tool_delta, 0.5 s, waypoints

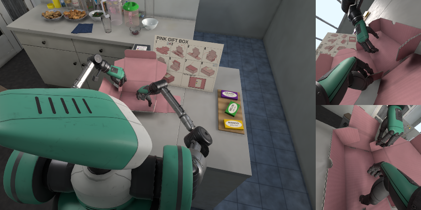R -64 856 749, 0 100 1, -74 -1 67, 72, tips 14 3 124, 21 89 125, 4 89 125, -12 90 122, -28 91 108. L -214 799 841, 1 97 25, -100 -1 7, 0, tips 17 -39 124, 27 -50 124, 4 -52 124, -12 -50 121, -27 -51 109. Base. Camera 1672, 2 76 64, 100 -2 0

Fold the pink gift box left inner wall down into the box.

R500499510499500500497t501503501i500500500m500500500r500500500l500500500 L519489501481469484501t503471486i492514492m501508496r500505498l500500500 B500500500
